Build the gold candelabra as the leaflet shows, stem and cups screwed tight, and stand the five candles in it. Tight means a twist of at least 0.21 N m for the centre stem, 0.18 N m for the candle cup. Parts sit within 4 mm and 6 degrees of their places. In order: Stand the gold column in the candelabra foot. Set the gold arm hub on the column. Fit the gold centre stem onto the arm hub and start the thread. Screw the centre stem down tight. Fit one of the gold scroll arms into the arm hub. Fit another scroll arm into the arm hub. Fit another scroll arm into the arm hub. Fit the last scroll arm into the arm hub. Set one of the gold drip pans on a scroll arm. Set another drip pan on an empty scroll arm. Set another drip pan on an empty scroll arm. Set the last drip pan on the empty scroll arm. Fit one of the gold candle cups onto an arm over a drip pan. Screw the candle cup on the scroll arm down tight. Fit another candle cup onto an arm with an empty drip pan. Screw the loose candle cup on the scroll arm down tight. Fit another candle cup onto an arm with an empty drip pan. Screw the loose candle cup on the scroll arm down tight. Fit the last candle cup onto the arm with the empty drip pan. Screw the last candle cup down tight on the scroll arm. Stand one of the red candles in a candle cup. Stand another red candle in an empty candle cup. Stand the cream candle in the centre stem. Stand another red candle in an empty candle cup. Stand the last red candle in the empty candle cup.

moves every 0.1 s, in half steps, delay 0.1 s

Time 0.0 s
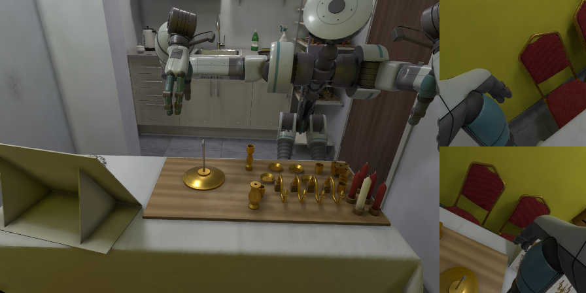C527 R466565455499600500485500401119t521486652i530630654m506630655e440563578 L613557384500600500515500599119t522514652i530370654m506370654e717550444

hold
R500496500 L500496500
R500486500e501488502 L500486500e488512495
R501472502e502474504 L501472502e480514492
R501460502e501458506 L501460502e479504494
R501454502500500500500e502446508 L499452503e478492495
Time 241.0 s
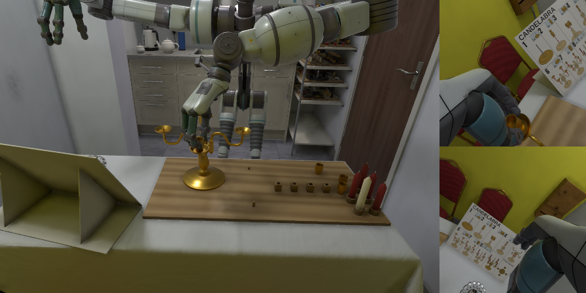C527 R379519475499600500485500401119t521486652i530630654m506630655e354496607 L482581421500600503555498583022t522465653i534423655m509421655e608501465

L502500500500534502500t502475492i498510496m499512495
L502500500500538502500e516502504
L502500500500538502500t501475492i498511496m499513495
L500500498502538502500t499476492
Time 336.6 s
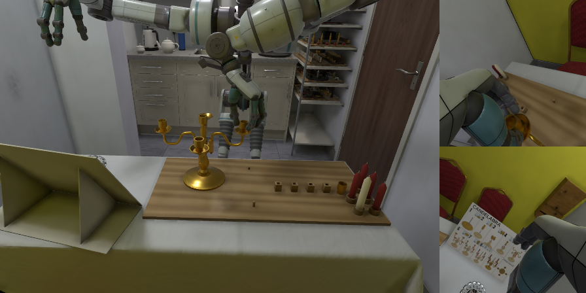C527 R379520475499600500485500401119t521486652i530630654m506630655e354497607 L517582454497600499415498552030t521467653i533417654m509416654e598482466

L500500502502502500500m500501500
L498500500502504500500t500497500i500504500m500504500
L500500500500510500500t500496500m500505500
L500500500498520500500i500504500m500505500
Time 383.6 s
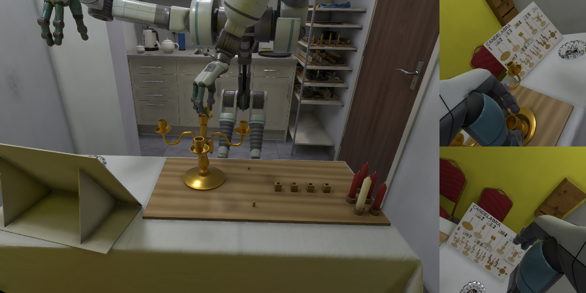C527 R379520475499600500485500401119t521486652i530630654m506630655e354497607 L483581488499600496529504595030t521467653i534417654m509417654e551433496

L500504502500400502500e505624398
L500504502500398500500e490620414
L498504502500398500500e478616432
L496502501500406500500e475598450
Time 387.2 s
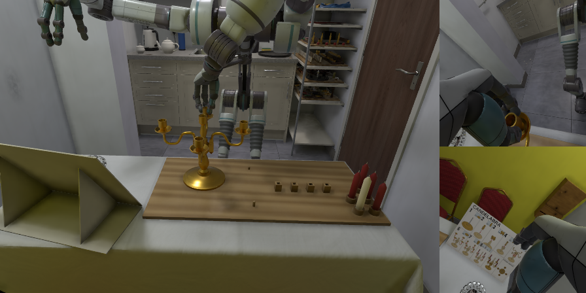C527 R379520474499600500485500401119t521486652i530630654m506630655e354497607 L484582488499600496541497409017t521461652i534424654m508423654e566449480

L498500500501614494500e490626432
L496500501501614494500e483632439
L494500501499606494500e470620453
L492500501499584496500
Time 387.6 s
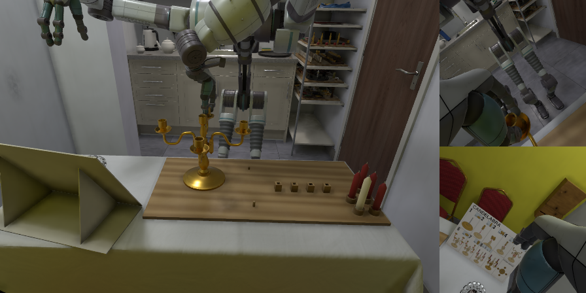C527 R379520474499600500485500401119t521486652i530630654m506630655e354497607 L484582488499600497456497410017t521461652i534424654m508423654e564474468

L494500501499562496500
L496500501498552498500
L498500502498552498500
L498500502498552498500
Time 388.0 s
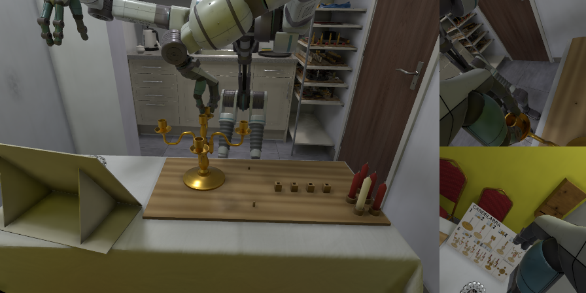C527 R379520475499600500485500401119t521486652i530630654m506630655e354497607 L483582488499600497427497432017t521460652i534424654m508423654e556477468

L498500502499552496500
L498500502499552496500
L498500500498546498500
L500500500498526500500
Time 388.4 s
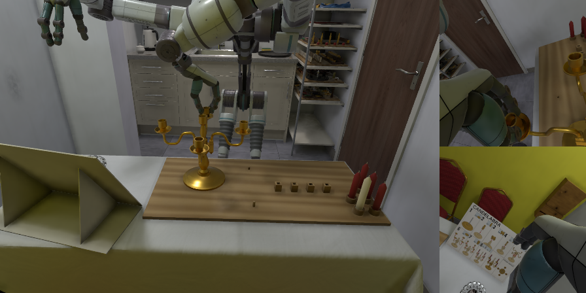C527 R379520475499600500485500401119t521486652i530630654m506630655e354497607 L483582488500600497407499463017t521460652i534424654m508423654e550476470

hold
L502500500500500500500
L500500500
hold
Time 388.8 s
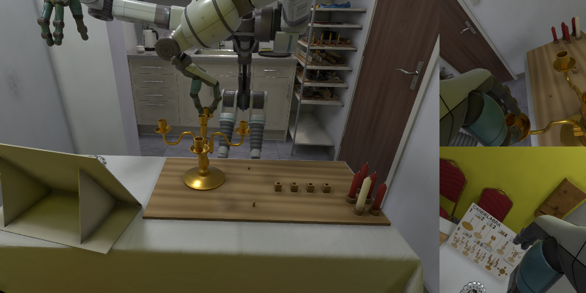C527 R379520475499600500485500401119t521486652i530630654m506630655e354497607 L483582488500600496405499469017t521460652i534424654m508423654e550475470

Lt502479493i498509497m500510496
Lt501491498i499504499m500504499
Lt500501500i500499500m500499500
L500500500500496500500
L500500500500488500500
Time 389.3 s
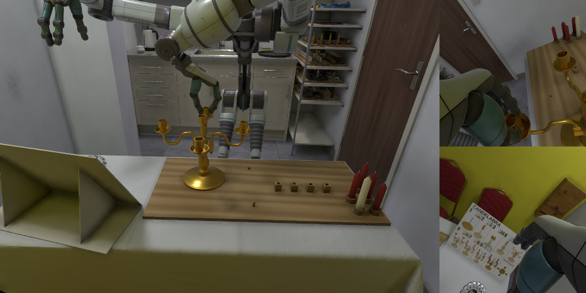C527 R379520475499600500485500401119t521486652i530630654m506630655e354497607 L483582488500600496405499469020t521462652i534422654m508421654e550475470

L500500498500466502500t500500499i500499500m500499500
L502500498500440502500t500502500i500498500m500498500e529504492
L502500498499414504500t500503500i500497500m500497500
L502500498499398504500
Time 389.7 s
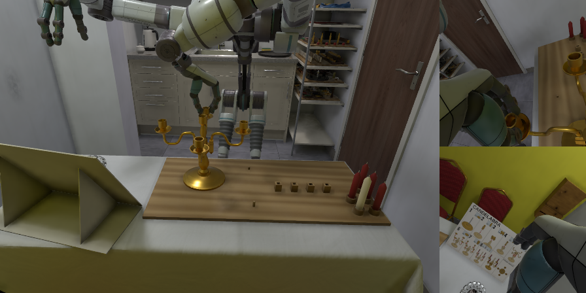C527 R379520475499600500485500401119t521486652i530630654m506630655e354497607 L483582488500600496423497436024t521464652i534420654m508419654e555476468

L502502498501388506500
L504502499501386506500e600498490
L504500501501386506500t501501501i500499500m501499500e619508491
L502498500501386506500e624510496
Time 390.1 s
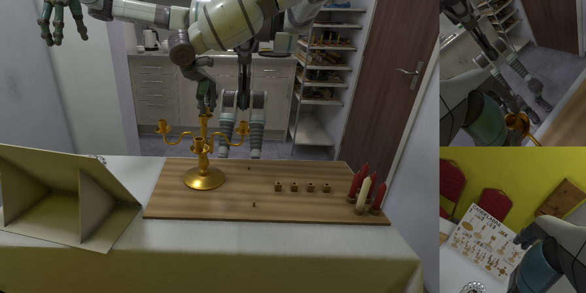C527 R379520474500600500485500401119t521486652i530630654m506630655e354498607 L483582488501600495490495401028t521466652i534418654m508418654e573477466

L504500503501384508500
L502498502501384508500t500501500i500499500
L502498502499386508500
L501500504499386508500
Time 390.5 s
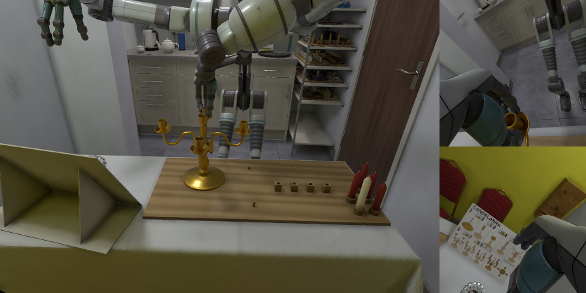C527 R379520474499600500485500401119t521486652i530630654m506630655e354498607 L484582488502600496564496423030t521467653i534417654m509417654e592470469

L499498504499390508500
L499496506499396508500
L500496502499410508500
L500498500497426506500
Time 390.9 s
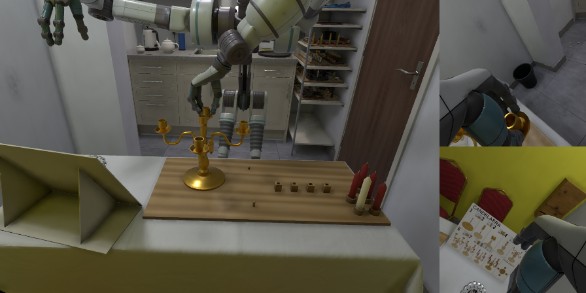C527 R379520475499600500485500401119t521486652i530630654m506630655e354497607 L483582489501600497597498477030t521468653i534417654m509417654e583443484

L500500500497436504500e399416570
L502500500497442504500
L502500498497438504500e420454551
L502502500498428502500e409460556
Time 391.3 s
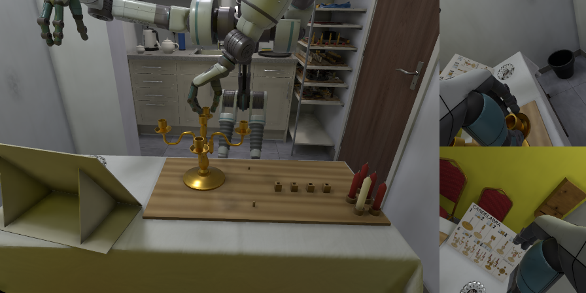C527 R379520475499600500485500401119t521486652i530630654m506630655e354497607 L483582488500600497598501521030t521468653i534417654m509417654e566430496

L500500502498418502500e412470550
L498500502498416502500e426488534
L498500500498416502500e450504509
L500502500498414502500e466524485
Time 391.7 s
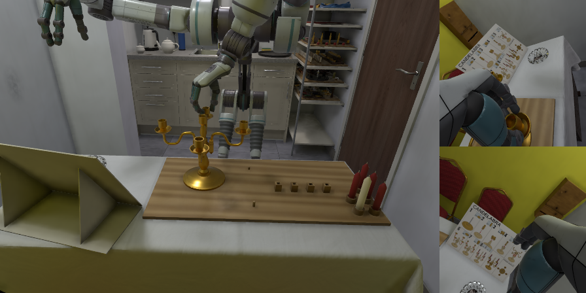C527 R379520475499600500485500401119t521486652i530630654m506630655e354497607 L483582488499600497572503569030t521468653i534417654m509417654e553427502

L500502500498408502500e482548455
L500504502498404502500e497578425
L498504502500400502500e504610404
L500504502500398502500e502630399
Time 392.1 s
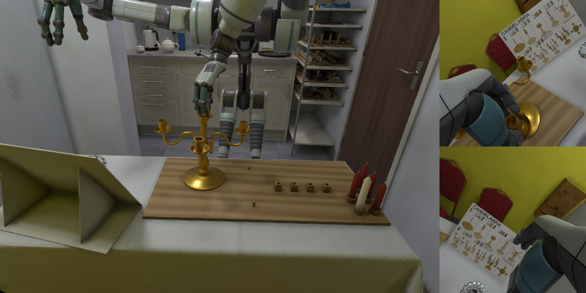C527 R379520475499600500485500401119t521486652i530630654m506630655e354497607 L483582488499600496517504599030t521468653i534417654m509417654e553441488

L500502502500398500500e485620421
L500504502500402500500e474606442
L498502502500416500500e478586458
L498502502500448498500e486558474
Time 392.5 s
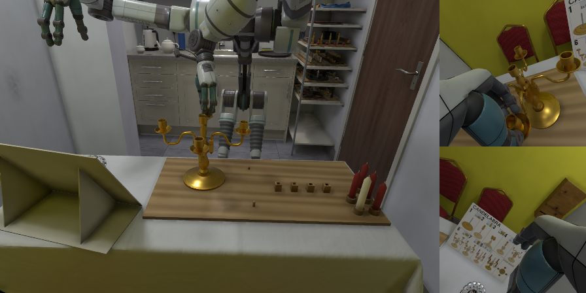C527 R379520474499600500485500401119t521486652i530630654m506630655e354497607 L483582488499600496450502587030t521468653i534417654m509417654e551462475

hold
hold
L502500502
hold
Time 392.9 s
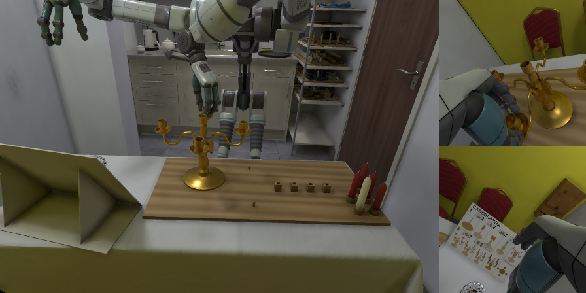C527 R379520475499600500485500401119t521486652i530630654m506630655e354497607 L483582488500600497438503578030t521468653i534417654m509417654e550465474

hold
L500500500500502500500t500498500i500501500m500502500
L500500500500504500500t500495500i500503500m500505500
L500500500500510500500
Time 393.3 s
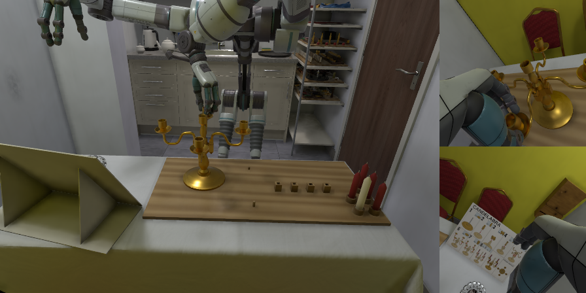C527 R379520475499600500485500401119t521486652i530630654m506630655e354497607 L483582488500600497439503579027t521466653i534418654m509419654e550465474

L500500500498520500500t500496500i500503500m500505500e513502496
L500500500500544500500t500496500i500503501m500499500e541522482
L500500502500564498500t500501500i500503501m500499500e565542469
L502500500500568498500t499500500i499500500m500502500e575542468
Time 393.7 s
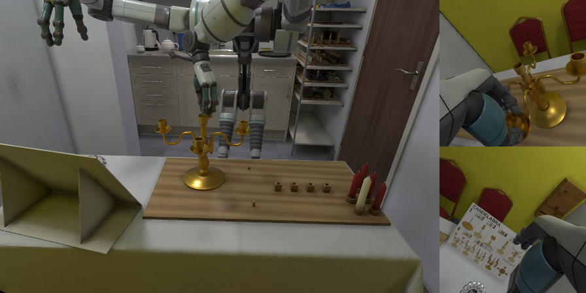C527 R379520475500600500485500401119t521486652i530630654m506630655e354498607 L483582489500600496462503593021t522462653i534421655m509420655e557469471

L502502500500560498500t500491497i499504498m500508497e564530479
L500500500500556500500t502479494i498509497m499512496e572532480
L500500502500554500500t502472490i498512496m499514494e571532484
L502500500500554500500
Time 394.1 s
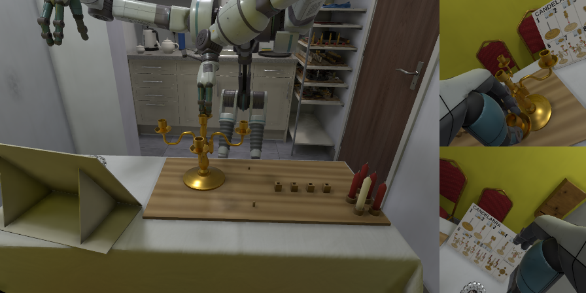C527 R379520475500600500485500401119t521486652i530630654m506630655e354498607 L483582488501600496506504600018t523461653i533422654m508422654e570475467

L502500500500554500500t501477492i499511497m500513495
L502500500500554500500t501476492e566490504
L502500500500554500500t501474491i498512496m500514494
L502500500502554500500i498512496m499514494e572486508
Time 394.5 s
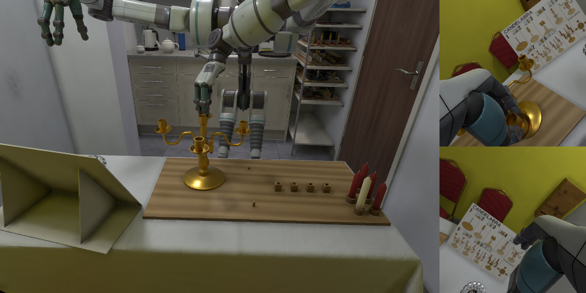C527 R379520475499600500485500401119t521486652i530630654m506630655e354498607 L483582489501600495543504590018t524460653i533422654m509422654e582474467

L502500500502554498500t500475491
L502498500502554498500
L500500500502556500500e565496511
L500500500502556500500t497475491
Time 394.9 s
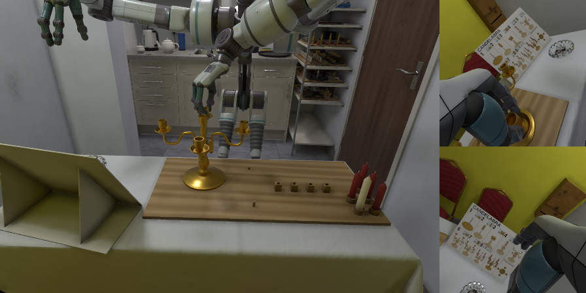C527 R379520474499600500485500401119t521486652i530630654m506630655e354498607 L483582488501600496573503568018t526461653i534421654m508424654e594472469

L502498500502552500500
L502498500502540500500e530484514
L500498502502528500500
L500500502500496500500t494475491m500512495
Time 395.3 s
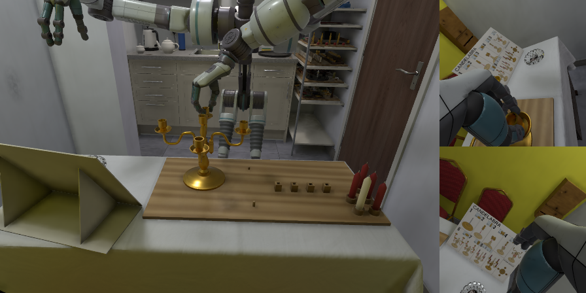C527 R379520474499600500485500401119t521486652i530630654m506630654e354498607 L484582488500600496587502549017t527460653i534421655m508424654e600468472

hold
hold
L500500500
Lt493475491
Lt496481494i499510497m500509496
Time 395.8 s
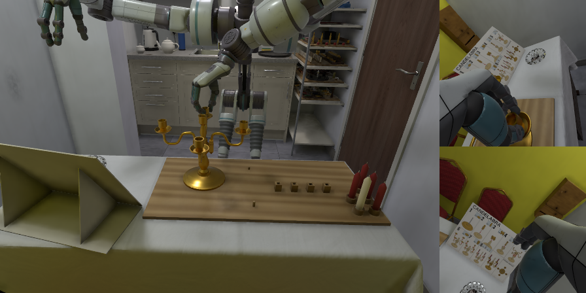C527 R379520475499600500485500401119t521486652i530630654m506630655e354497607 L484582488500600496584502554018t526460653i534421655m508423654e600470471

Lt498494498i500504499m500503499
Lt500501500i500499500m500499500
L500500500500500500500
Lt500501500i499499500
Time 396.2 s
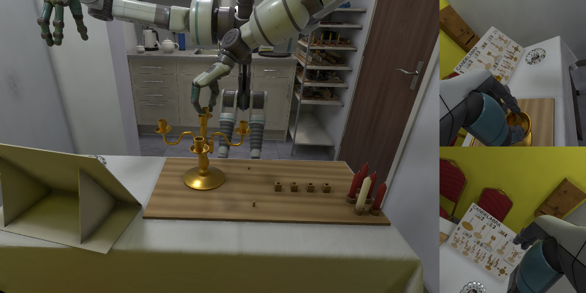C527 R379520475499600500485500401119t521486652i530630654m506630654e354497607 L484582488500600496584502555021t526462653i534419655m508422655e600470471

Lm500499500
Lt499503500i500497500m500497500
L500500500t499504500i500496500m500497500
Lt499503500
Lt499501500i500500499m500498500
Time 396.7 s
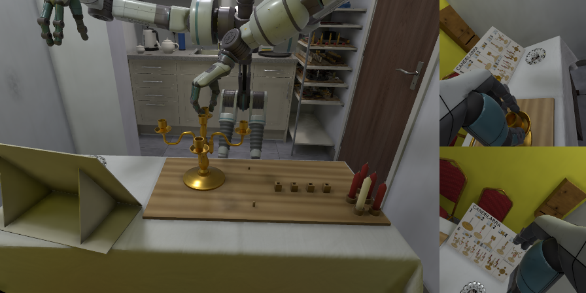C527 R379520475499600500485500401119t521486652i530630654m506630655e354497607 L484582488500600496584502555029t525466653i533416654m508418655e600470471

Lt497501500i500502500m501498500
hold
L502500498t497501500
hold
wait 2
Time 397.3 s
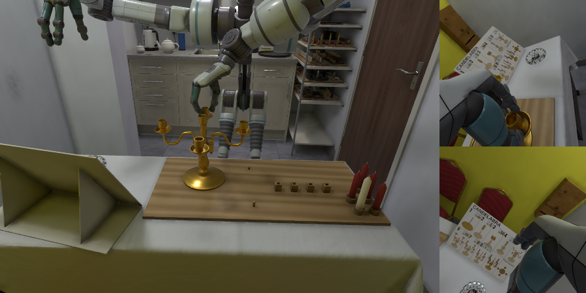C527 R379520475499600500485500401119t521486652i530630654m506630655e354497607 L484582488500600496584502555030t522467653i533417655m509417655e600470471

L500482500t500502501i500498500m500499500
L502462500
L515440494t500502500e530444533
L536436487e552440544
L569446474500502500500e591452554
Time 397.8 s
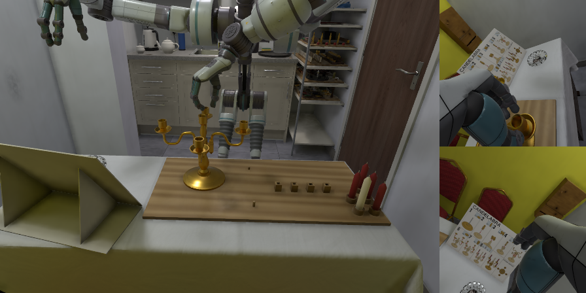C527 R379520474499600500485500401119t521486652i530630654m506630655e354497607 L486574487500600495584502555033t522469653i534415655m509416655e606461477

L600468464502504500500e623474560
L620490455502506500500e636492566
L624500451502506498500e631496572
L624510453502508498500e625514573
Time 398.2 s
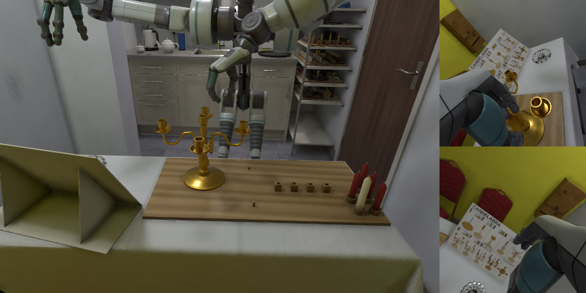C527 R379520475500600500485500401119t521486652i530630654m506630655e354498607 L505568480499600496585503552034t522469653i534415655m509416655e632459489

L618512454502508498500e636550568
L616516454502508498500e644594565
L618522454502508498500e642624569
L620524453502508498500e630636577
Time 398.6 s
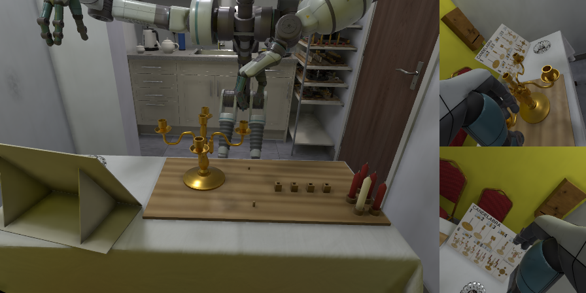C527 R378520475500600500485499401119t521486652i530630654m506630655e354498607 L529571471500600497588502547034t522469653i534415655m509416655e660475503

L618526454500508498500e613638583
L618526454500508498500e593622586
L620528455500510498500e573592585
L622528455502510498500e555570579
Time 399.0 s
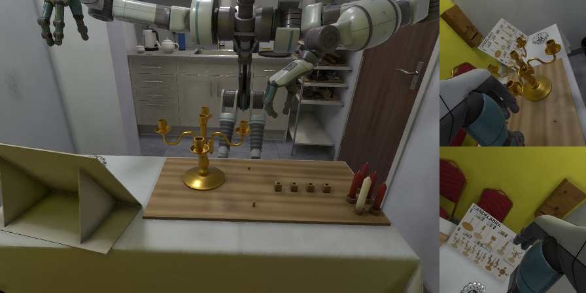C527 R379520475499600500485500401119t521486652i530630654m506630655e354498607 L553576462500600498591501542034t522469653i533415655m509416655e680499521

L622530453502510498500e543554569
L622534453502508498500e532542559
L620534453500508498500e521528548
L620536455500510498500
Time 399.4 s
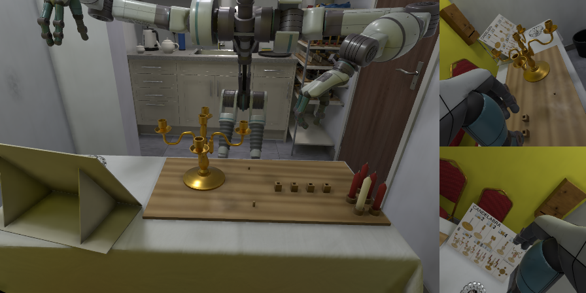C527 R379520475499600500485500401119t521486652i530630654m506630655e354498607 L581583452499600499594501535034t522469653i533415655m509416655e687509534

L618538454500510498500
L618544454503508496500
L616548454502506498500
L605552459500504498500
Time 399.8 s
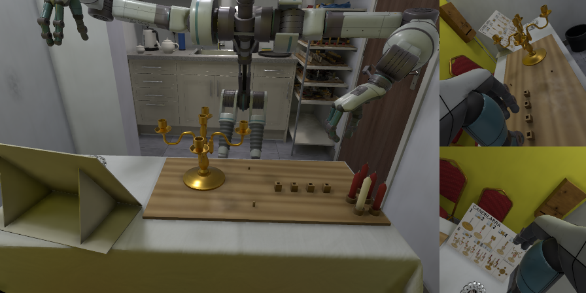C527 R379520475499600500485500401119t521486652i530630654m506630654e354498607 L604591443499600500596501529034t522469653i533415655m509416655e689512539

L590556467500504498500
L560550476e497500490
L532542486e495500489
L511526495e497498492
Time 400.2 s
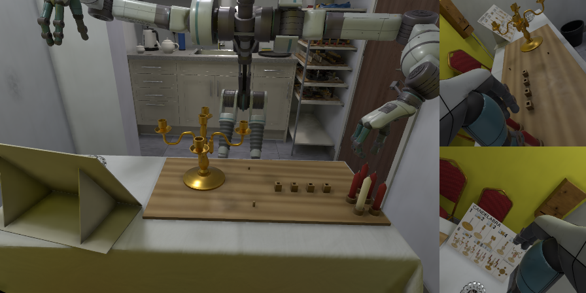C527 R379520475499600500485500401119t521486652i530630654m506630655e354498607 L617600438499600500596501527034t522469653i533415655m509416655e689513538

L502512500
hold
hold
hold
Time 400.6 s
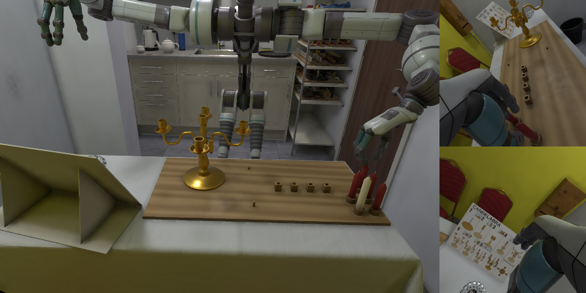C527 R379520475499600500485500401119t521486652i530630654m506630655e354497607 L618603438500600500596500528034t522469653i533415655m509416655e689513537

L500516500t500497500i500503500m500503500
L500534498t500495500i500506500m500506500
L500550498t500495500i500506500
L498554498t500496500i500506499m500506499
